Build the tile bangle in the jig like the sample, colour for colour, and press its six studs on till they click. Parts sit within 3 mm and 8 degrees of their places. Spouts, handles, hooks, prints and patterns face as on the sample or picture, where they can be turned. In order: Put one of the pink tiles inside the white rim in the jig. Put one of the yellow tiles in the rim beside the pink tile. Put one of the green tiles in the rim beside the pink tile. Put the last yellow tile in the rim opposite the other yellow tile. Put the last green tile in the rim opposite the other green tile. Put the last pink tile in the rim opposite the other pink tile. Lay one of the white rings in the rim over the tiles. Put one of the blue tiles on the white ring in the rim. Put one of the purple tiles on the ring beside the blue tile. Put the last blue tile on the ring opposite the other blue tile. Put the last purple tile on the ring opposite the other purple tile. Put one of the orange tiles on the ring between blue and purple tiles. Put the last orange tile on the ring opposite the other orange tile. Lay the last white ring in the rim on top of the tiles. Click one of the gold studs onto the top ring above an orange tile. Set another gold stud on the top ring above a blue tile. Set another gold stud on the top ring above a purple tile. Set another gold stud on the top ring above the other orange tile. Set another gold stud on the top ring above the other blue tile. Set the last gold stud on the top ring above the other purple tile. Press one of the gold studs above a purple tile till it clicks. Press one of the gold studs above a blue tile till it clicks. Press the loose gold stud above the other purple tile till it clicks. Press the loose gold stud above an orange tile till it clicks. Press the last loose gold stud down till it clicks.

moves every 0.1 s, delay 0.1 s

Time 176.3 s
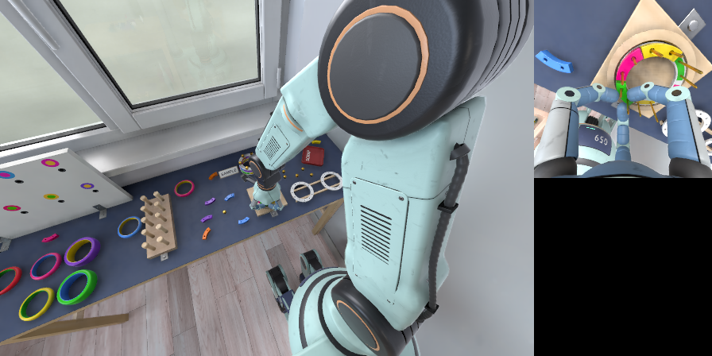C556 R500653322500600500588500547015t500485632i514507632m487508633e526516287

Ri493497496m503500498
Ri492497495m504500497
Rt500503498m505499497
Rt500502499i496498498m503499499
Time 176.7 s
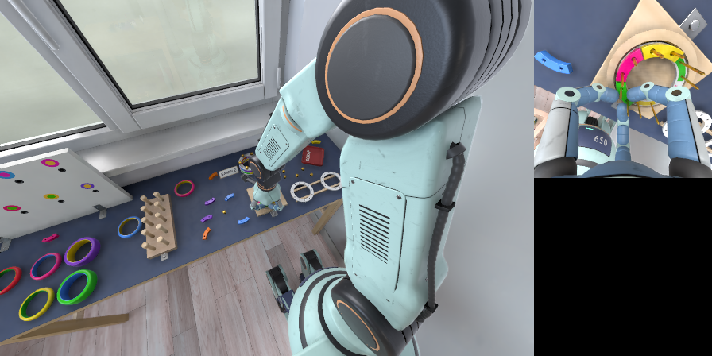C556 R500654322500600500588500547015t500485632i514507632m487508633e526516288

R500500500t500499500i500499500m500500501
R500499500t500498500i502501500m498501500
Rt500495500i504502500m496503500
R500496500i504503500m496503500
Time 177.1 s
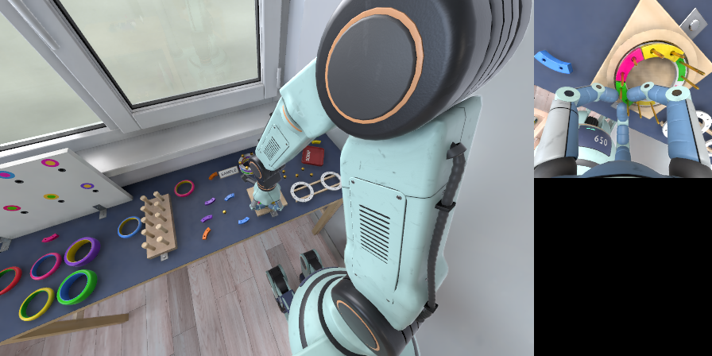C556 R500654322500600500588500547016t500484632i515506632m487507633e526516288

R500490500m496502500
R501483501500499500500t500498500i501502500
R502476503
R508476509499495500500
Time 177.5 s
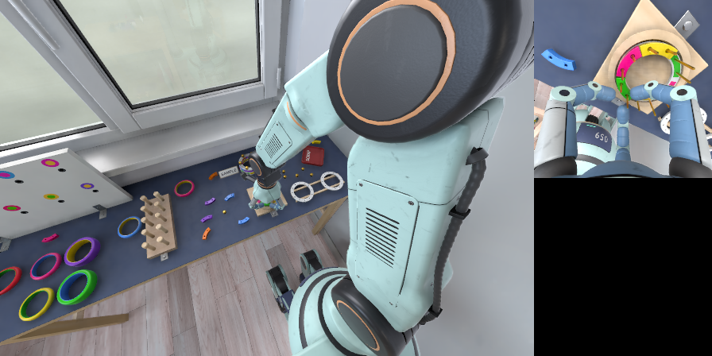C556 R500650323500600500588500547025t500480632i518509632m482510633e528514285

R518483519499489500500
R526490528499485500500
R530495533499482499500
R533498535499480499500
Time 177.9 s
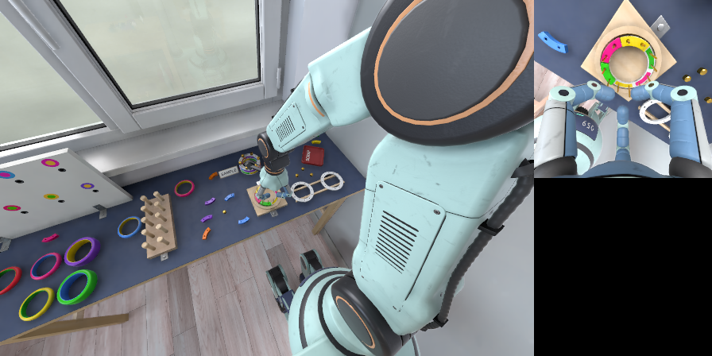C556 R507642330500600499580501559026t500479632i518510632m482510633e533512282

R534499537498479500500
R535500538498479500500
R536501539499479500500
R535501538499479499500
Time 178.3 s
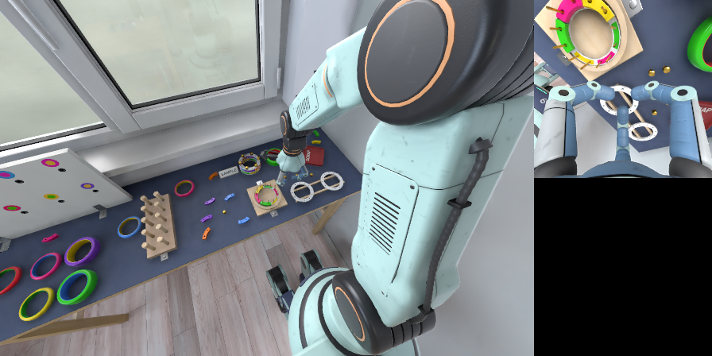C556 R522641346500600496559503581026t500479632i518510632m482510633e536515290

R534500538499479499500
R534500539499479500500
R533500540499480501500
R531500541499482500500
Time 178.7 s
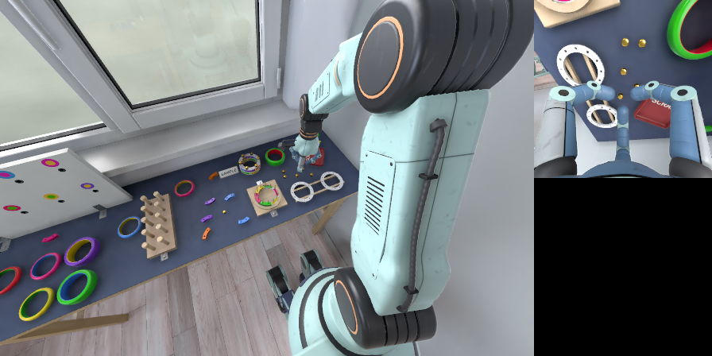C556 R538641363502600494531505595026t500479632i518510632m482510633e540521301

R530501543499483500500
R528501544499485500500
R526501545500487500500
R523500547500490500500
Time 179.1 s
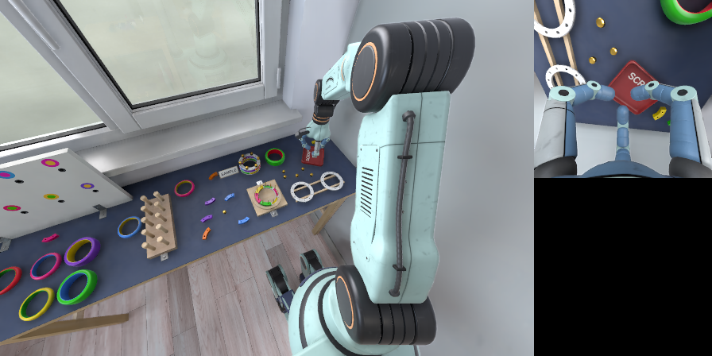C556 R551641381503600492505508600026t500479632i518510632m482510633e545531313

R519500548500493500500
R515504547500496500500
R511509544501498500500
R508516535
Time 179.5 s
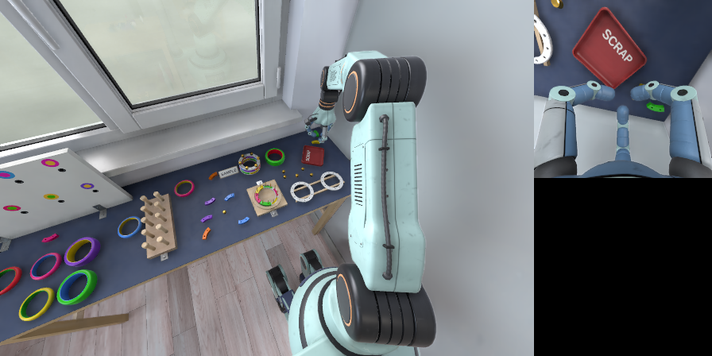C556 R560641401503600491494509599026t500479632i518510632m482510633e550547327

R506523522
R503524511
R501518504
R500511501
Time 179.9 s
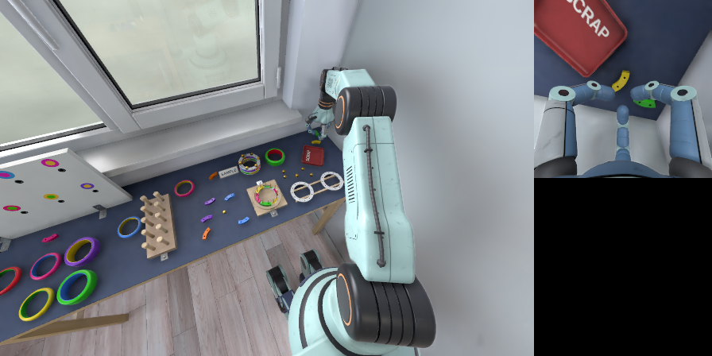C556 R563650412503600491493509599026t500479632i518510632m482510633e553562335

hold
hold
hold
hold
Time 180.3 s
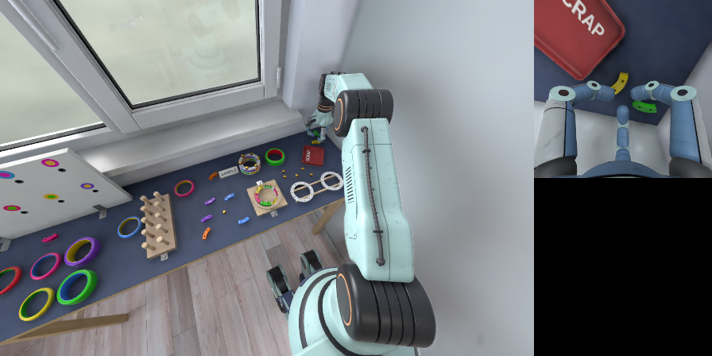C556 R563653412503600492493508599026t500479632i518510632m482510633e553563335

hold
R500504498
R499508497500501500500
R499510497
R500510498
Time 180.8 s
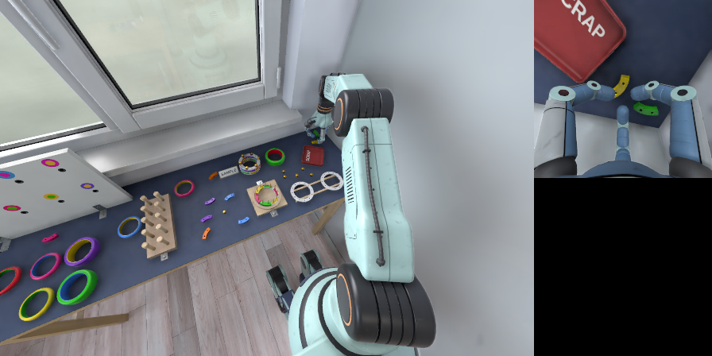C556 R563655411503600492494508599026t500479632i518510632m482510633e552563335

R500509498
R500507499
hold
hold
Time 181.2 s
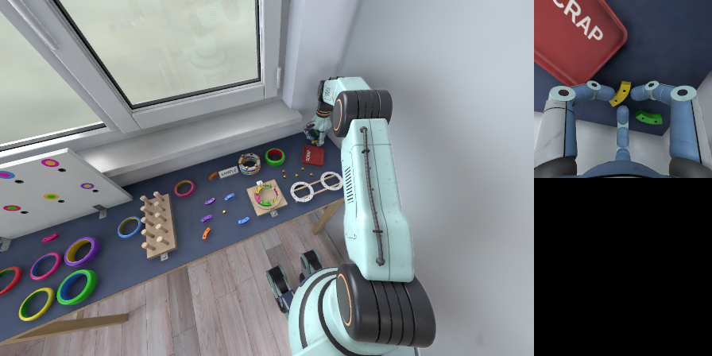C556 R563659411503600492494508600026t500479632i518510632m482510633e552564335

hold
Rt500506500i496498500m505498500
hold
Ri496498500m505498500
Rt500504500i496498500m504497500
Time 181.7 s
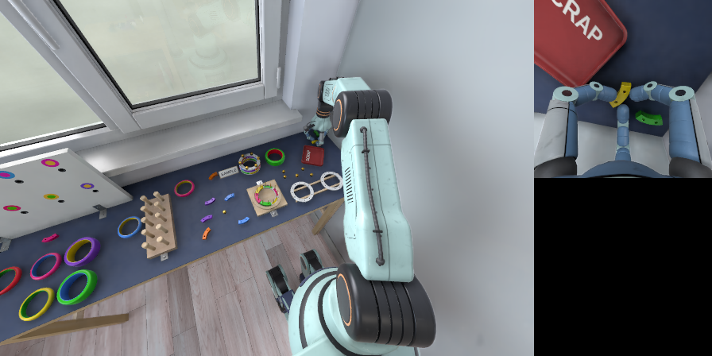C556 R563659411503600492494508600019t500483632i516509632m485509633e552564335

Rt500499500i499500500m501499499
Rt500501498i498498498m503498497
R500501500t500503497i496497496m505496495
Rt500505497i494496496m506496496
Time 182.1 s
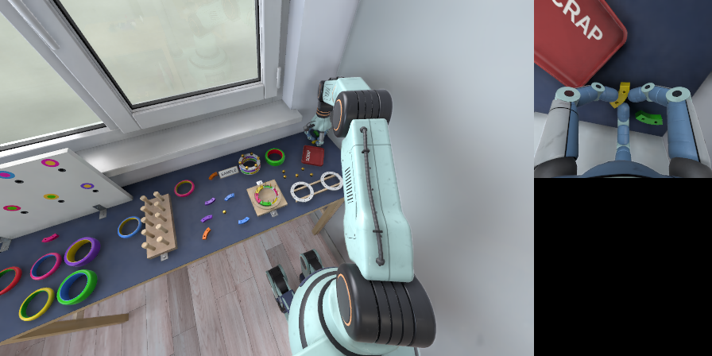C556 R563659411503600492494508600016t500484632i513508632m487508632e552564335

Ri495497497m504496497
Ri496496498
Rt500504498i499497499m500497499
hold
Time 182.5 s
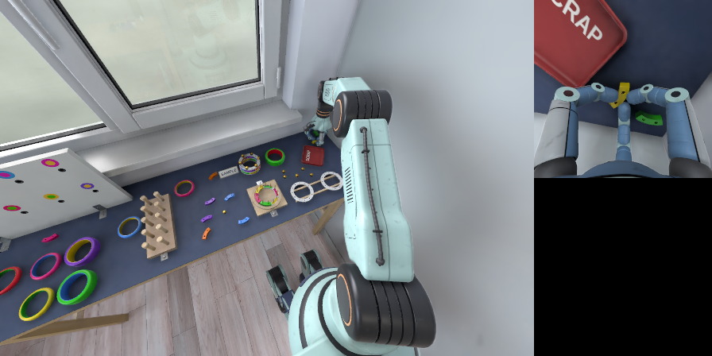C556 R563659411503600492494508600012t500484632i511508631m490508631e552564335

Rm500496500
R500497500
R500490501
R500483502
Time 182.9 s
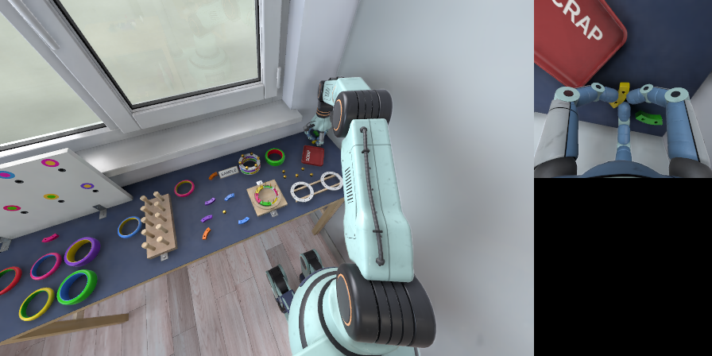C556 R563658411503600492494508599012t500484632i511508631m490508632e552564335

R499478502
R500473499
R501469497
R498474485500506500500
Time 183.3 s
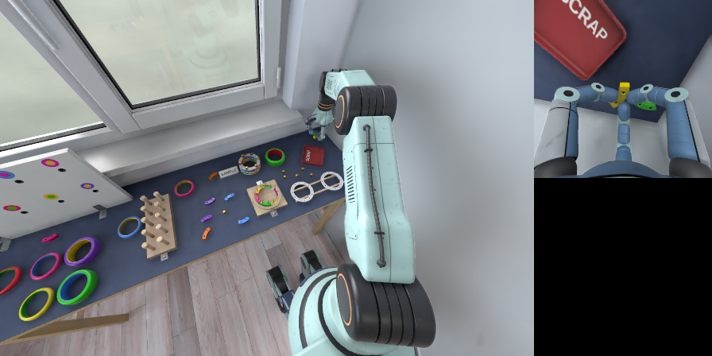C556 R563649411503600492494508600012t500484632i511508631m490508632e552560333

R492487467500517499500t500505497i500496499m499495499
R484496456501526498500
R477499453502531498500t500506496i499495498m500495498
R473500454502534498500m501494498
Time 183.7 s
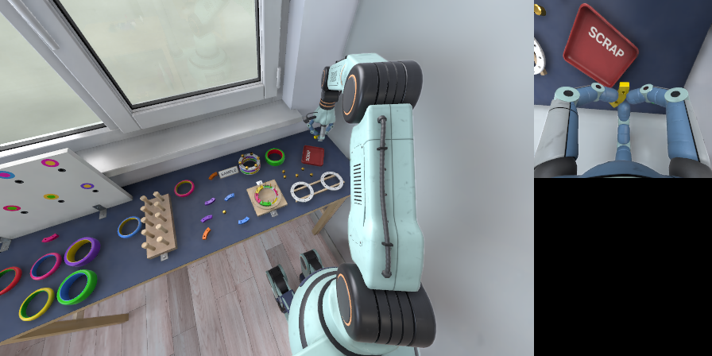C556 R559642399503600493517507598012t500484632i511508631m490508632e549544325

R471500455501535498500
R471500457501535499500
R471500458501535499500
R471500457501535499500
